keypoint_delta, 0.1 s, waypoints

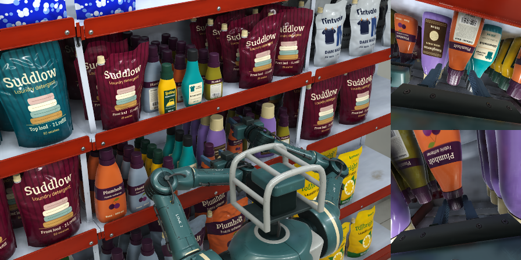R 159 914 1799, -40 5 91, -92 0 -40, 31. L 64 957 1600, -51 14 85, -86 0 -52, 64. Base. Camera 2121, 0 47 88, 100 0 0

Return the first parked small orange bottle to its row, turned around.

R501512503469500486527500510 L486500518500500500500500500 B500500500
